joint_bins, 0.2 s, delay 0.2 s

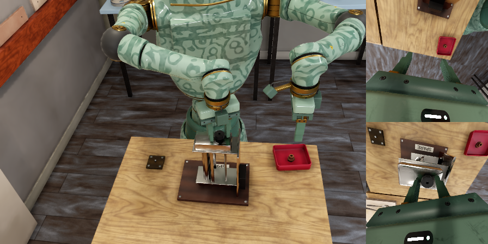R joints 113 12 -106 82 134 -94 85, 516 -27 231, 0 1 -100, -17 99 1, 39. L joints 102 31 -83 80 134 -122 -11, 565 181 276, 1 0 -100, -97 22 -1, 72. Torso joints 299. Camera 1248 -108 955, -74 -2 -67, 6 99 -10

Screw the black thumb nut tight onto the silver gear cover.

117 129 144 128 123 110 54 90 128 128 128 128 128 128 128 166 128
